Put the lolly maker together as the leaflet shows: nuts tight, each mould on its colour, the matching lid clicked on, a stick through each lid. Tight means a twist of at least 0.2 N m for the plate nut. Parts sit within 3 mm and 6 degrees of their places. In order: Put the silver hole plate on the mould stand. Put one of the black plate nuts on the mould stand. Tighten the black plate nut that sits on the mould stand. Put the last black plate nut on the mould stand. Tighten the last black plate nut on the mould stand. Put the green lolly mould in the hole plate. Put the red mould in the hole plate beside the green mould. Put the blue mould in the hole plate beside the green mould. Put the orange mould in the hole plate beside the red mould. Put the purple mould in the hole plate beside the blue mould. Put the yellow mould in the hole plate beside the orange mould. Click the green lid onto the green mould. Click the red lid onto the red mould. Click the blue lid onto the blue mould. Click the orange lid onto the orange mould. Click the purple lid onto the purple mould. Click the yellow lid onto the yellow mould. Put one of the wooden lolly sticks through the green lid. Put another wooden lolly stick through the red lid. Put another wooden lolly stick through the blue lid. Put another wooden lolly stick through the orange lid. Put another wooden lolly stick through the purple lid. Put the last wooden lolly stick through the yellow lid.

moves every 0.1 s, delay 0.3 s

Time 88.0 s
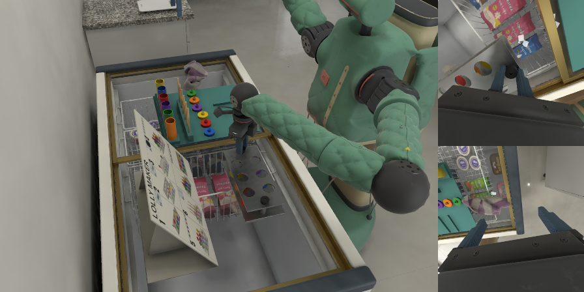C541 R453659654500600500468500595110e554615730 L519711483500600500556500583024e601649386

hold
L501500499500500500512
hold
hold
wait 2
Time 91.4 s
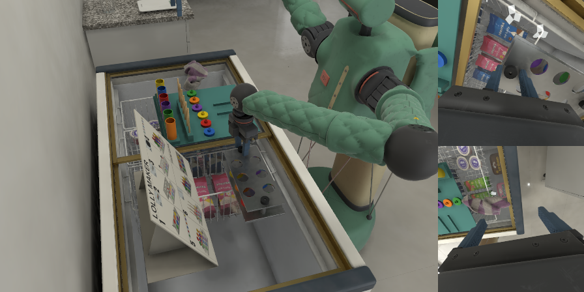C541 R453659654500600500468500595110e554615730 L519711482500600501556500417036e604628392

L502499499500444500500
L501498500500450500500
L501499500500461500500e496489507
L501499499500475500500
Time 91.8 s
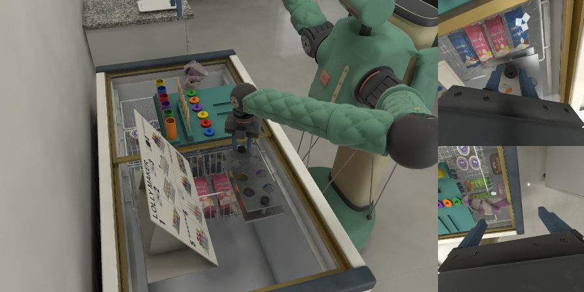C541 R453659654500600500468500595110e554615730 L520711482500600500600500493036e605620395

L501499499500489500500
hold
hold
hold
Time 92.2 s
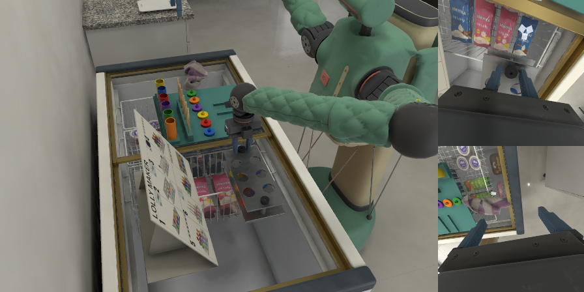C541 R453659654500600500468500595110e554615730 L519711482500600500594500533036e605617397

L502498500500500500464
hold
hold
hold
L501499500500507500500
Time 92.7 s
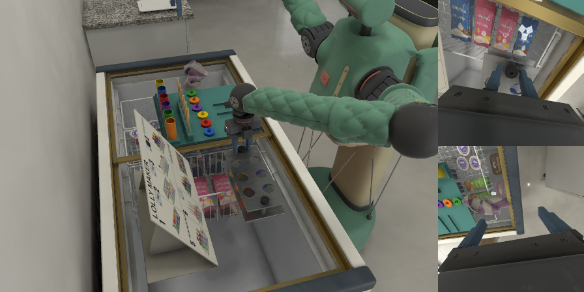C541 R453659654500600500468500595110e554615730 L520711482500600500594500533025e605617397

L501499500500520501500
L501499500501535501500
L501499500501547500500e494514495
L501499500500554500500
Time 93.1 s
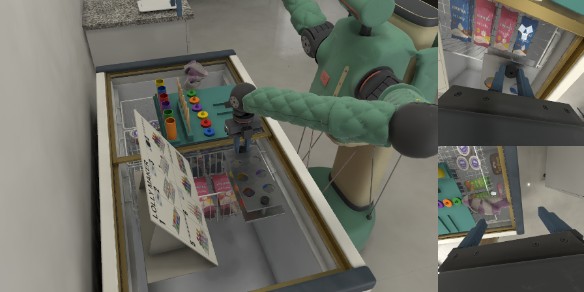C541 R453659654500600500468500595110e554615730 L520711482500600500595500530025e605617397

L501499500500556500500e494514495
L502499500500556500500
L502499500500556500500e495515495
L502499500500556500500
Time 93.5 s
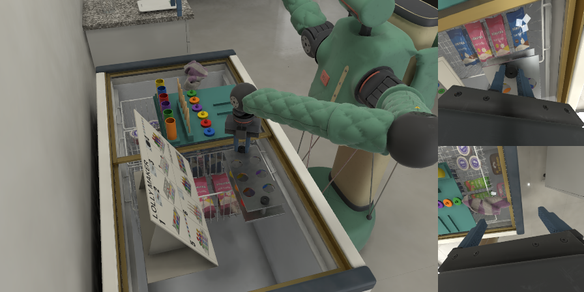C541 R453659654500600500468500595110e554615730 L519711482500600500595500469025e604622395

L502499499501557500500e495514496
L502499499501556500500
L502499499500555500500e494513497
L502499499500555500500
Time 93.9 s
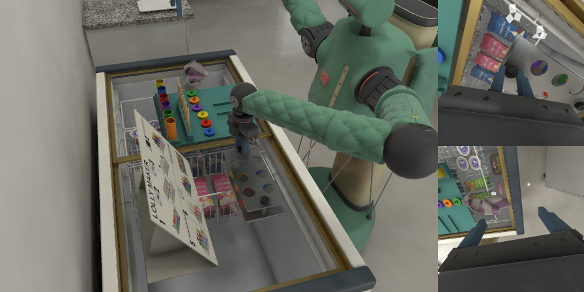C541 R453659654500600500468500595110e554615730 L519711482500600500534500406025e604629392

L502499499500555500500e495513497
L502499499500557500500e495511498
L502499498500556500500
L502499499500555500500e495511498
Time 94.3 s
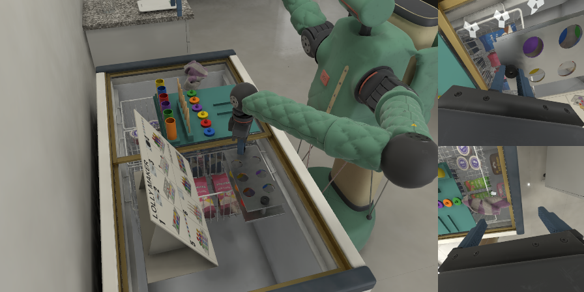C541 R453659654500600500468500595110e554615730 L519711483500600500456500410025e603634390

L502499499500556500500
L501500499500557500500e494510499
L501500499500557500500
L501500499500556500500e494511499
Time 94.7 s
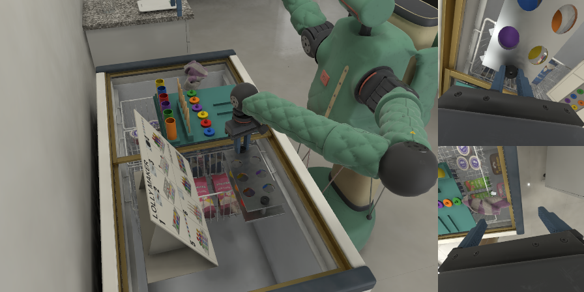C541 R453659654500600500468500595110e554615730 L519711483500600500405500468024e603638389

L501500498500556500500
L501500498500555500500e496508499
L501500498500556500500
L501500499500556500500
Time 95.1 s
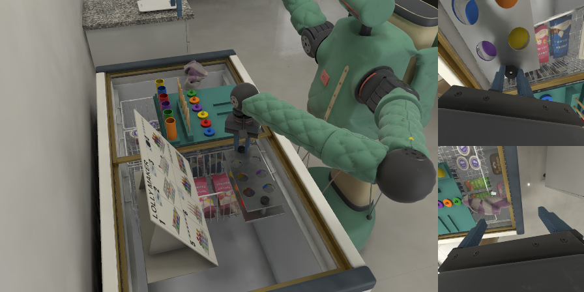C541 R453659654500600500468500595110e554615730 L519711483500600500408500539024e602641388

L501500499500555500500e495509499
L501500499500555500500
L501500499500556500500e495507500
L501500499500550500500
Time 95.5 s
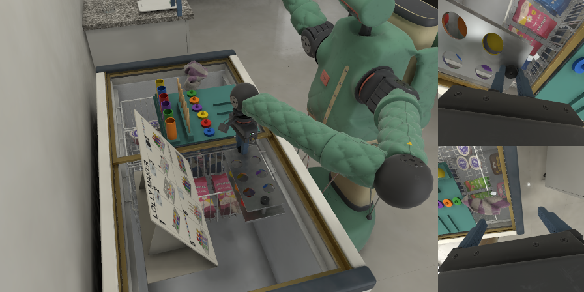C541 R453659654500600500468500595110e554615730 L520711483500600500473500596024e602646387

L501500499500539501500
L501500499500525501500
L501500499500512500500
hold
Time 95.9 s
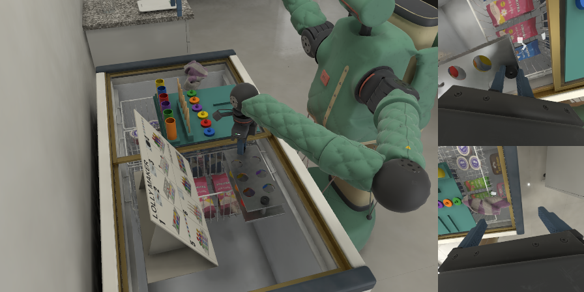C541 R453659654500600500468500595110e554615730 L520711483500600500539500592024e601648387

hold
L501500499500499500512
hold
hold
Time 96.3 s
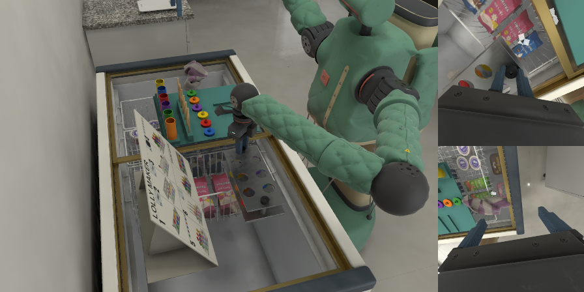C541 R453659654500600500468500595110e554615730 L520711483500600500559500580024e601650386

hold
L502498499500498500500
L502498500500486500500e497496502
L501499500500472500500
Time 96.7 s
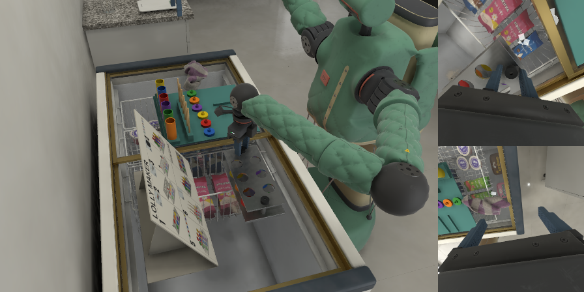C541 R453659654500600500468500595110e554615730 L519711482500600500559500581036e601650386

L501499500500458500500e497494503
L501499499500448500500
L501498499500444500500e498492503
L501498500500444500500
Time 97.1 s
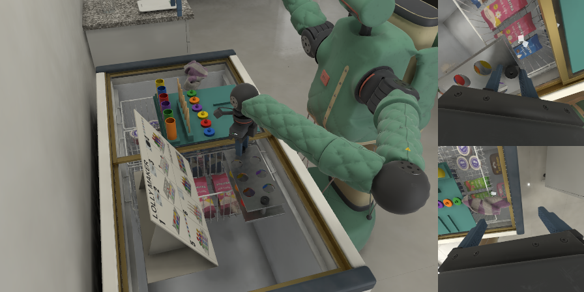C541 R453659654500600500468500595110e554615730 L520711482500600500536500593036e601648387

L501499500500444500500e497492503
L502499499500443500500
L501498499500443501500e498493503
L501499499500443500500
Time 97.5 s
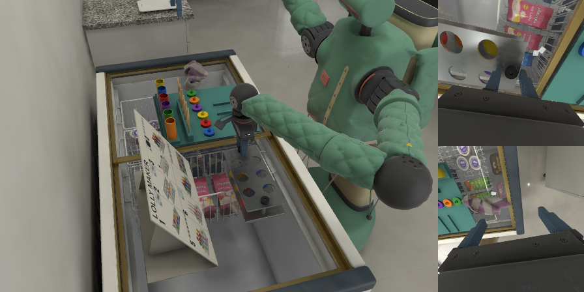C541 R453659654500600500468500595110e554615730 L519711483500600500459500591036e602644387

L501499500500443500500e497491504
L501499500500443500500
L502498500500443500500e498490504
L501498499500443500500
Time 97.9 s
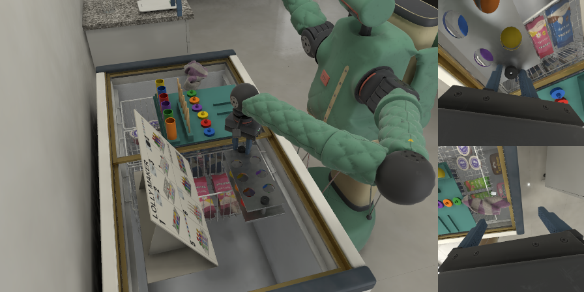C541 R453659654500600500468500595110e554615730 L519711482500600500405500532036e602641388

L501498499500444500500e497490504
L501500499500444500500
L501499500500444500500e497489505
L502499500500443500500
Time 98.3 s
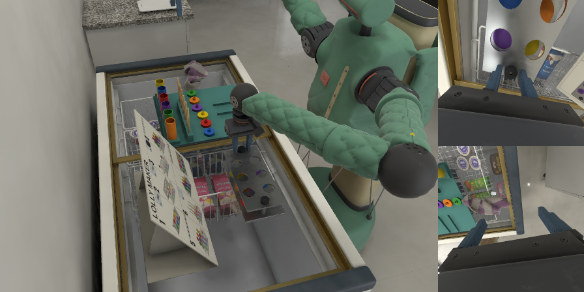C541 R453659654500600500468500595110e554615730 L519711482500600500412500452036e603637389

L502498500499443500500e497488506
L501499499500443500500
L501499499500444500500e497489506
L501498499500444500500
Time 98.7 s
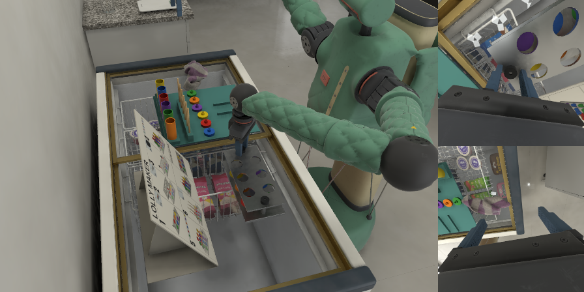C541 R453659654500600500468500595110e554615730 L520711482500600500474500403036e603632391

L501498500499443500500e496486507
L501499500500444500500
L501499500500444500500e496487507
L501499499500444500500
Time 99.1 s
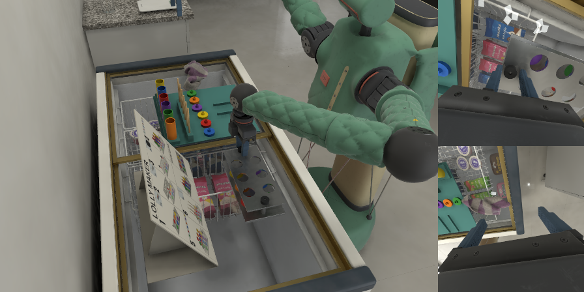C541 R453659654500600500468500595110e554615730 L520711482500600500552500415036e604627393

L502498499500454500500
L502499499500467500500e496492506
L501499499500482500500
L501499500
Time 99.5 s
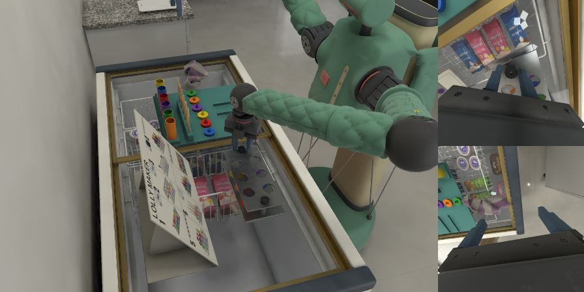C541 R453659654500600500468500595110e554615730 L519711482500600500595500469036e604623394

hold
hold
L501499499500500500464
hold
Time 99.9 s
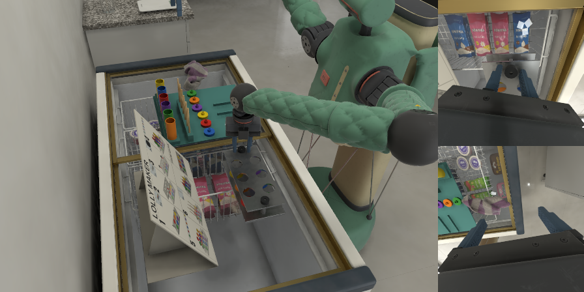C541 R453659654500600500468500595110e554615730 L520711482500600500600500500036e604620395

hold
hold
L501498500500502500500
L501498500500513500500
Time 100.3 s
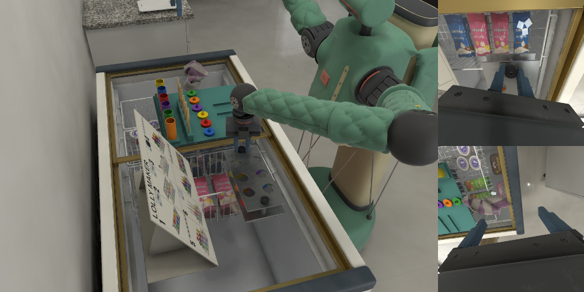C541 R453659654500600500468500595110e554615730 L519711482500600500600500500025e604620395

L501499500500526500500
L501499500500540500500e495511496
L502499500500549500500
L502499500500552500500e495512496
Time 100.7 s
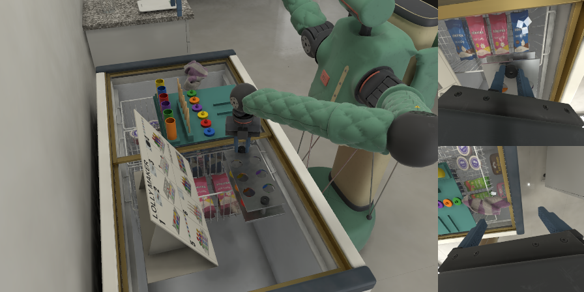C541 R453659654500600500468500595110e554615730 L519711482500600500599500488025e604621395

L502499500500554500500
L502499500500554500500e495512496
L502499499501553500500
L502499499501553500500
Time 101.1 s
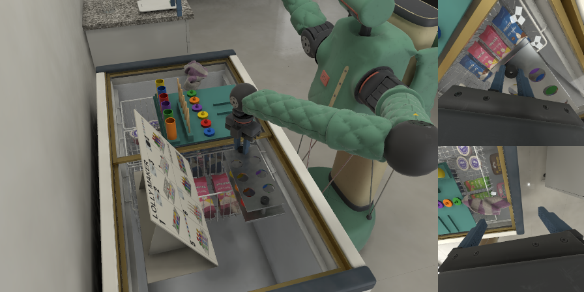C541 R453659654500600500468500595110e554615730 L519711482500600500568500427025e604626393

L502499499500555500500e495514496
L502499499500553500500
L502499499500554500500e496510497
L502499499500553500500
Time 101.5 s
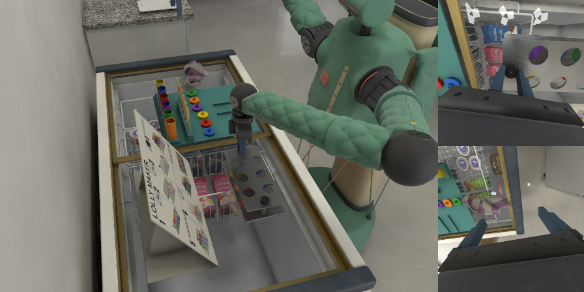C541 R453659654500600500468500595110e554615730 L519711483500600500489500401025e603632391

L502499498500554500500e496510498
L502499498500554500500
L502499498500554500500e496510498
L502499498500554500500
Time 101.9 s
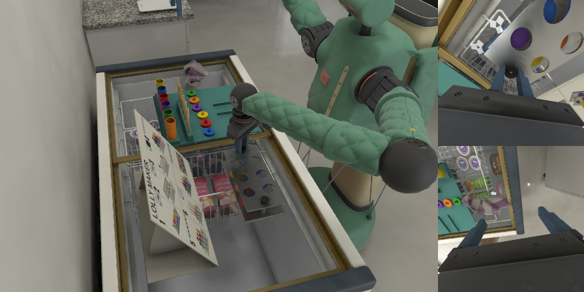C541 R453659654500600500468500595110e554615730 L519711483500600500429500430025e603635390

L502499498500553500500e495509499
L501499498500553500500
L501499498500554500500e495509499
L501499498500554500500
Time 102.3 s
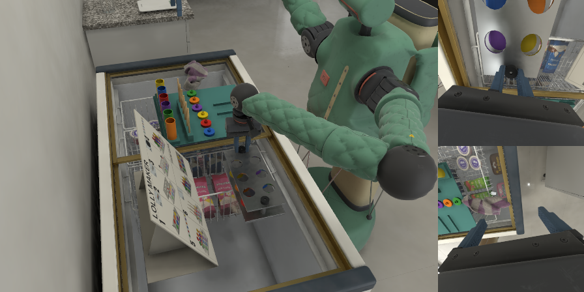C541 R453659654500600500468500595110e554615730 L519711483500600500400500499025e602639388

L501499498499554500500e495509499
L501499498500553501500
L501499498500553501500e497507499
L501499498500554500500
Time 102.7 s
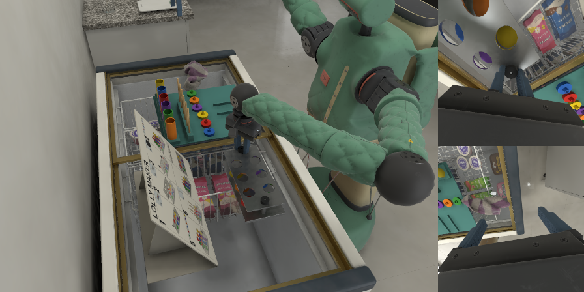C541 R453659654500600500468500595110e554615730 L520711483500600501428500569025e602643388

L500499498500552500500
L500499499500544500500e494509500
L500499499500533501500
L501499499500519501500
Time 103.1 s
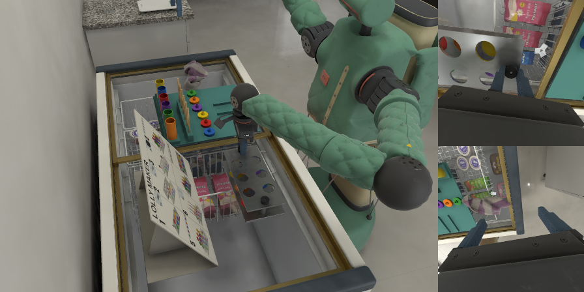C541 R453659654500600500468500595110e554615730 L520711483500600500495500600025e602646387

L502499499500508500500
hold
hold
L501499499500508500500
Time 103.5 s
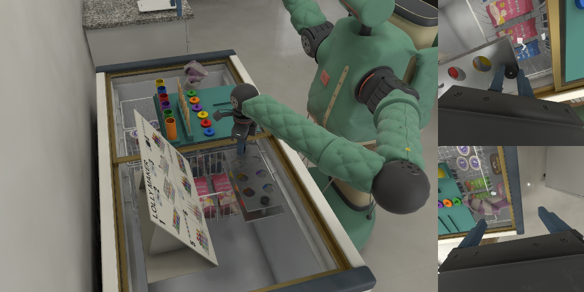C541 R453659654500600500468500595110e554615730 L519711483500600500533500594026e601649386

L501499499500515500500e496502501
L501499499500517500500
L501499499500516500500
L501499499500510500500
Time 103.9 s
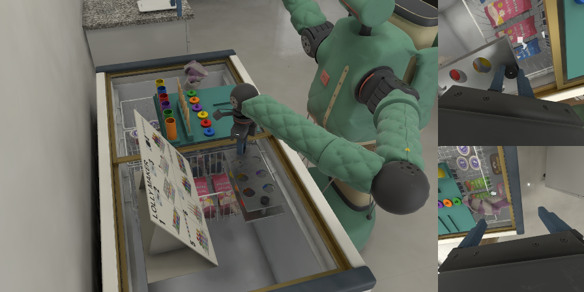C541 R453659654500600500468500595110e554615730 L519711483500600500540500592026e601649386

hold
hold
hold
hold
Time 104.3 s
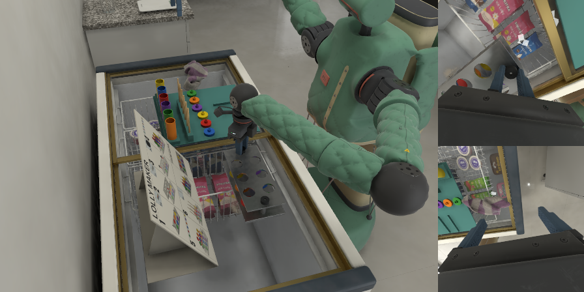C541 R453659654500600500468500595110e554615730 L519711483501600501555499583026e601650386

hold
L502499498500501501511
hold
L502499499499500500500
L501499500
L501499500500500500500
hold
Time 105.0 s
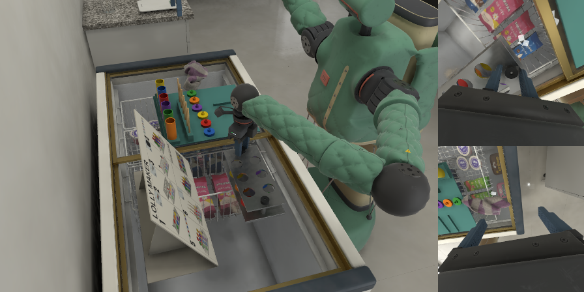C541 R453659654500600500468500595110e554615730 L520711482500600500556500583037e601650386

hold
hold
hold
hold
hold
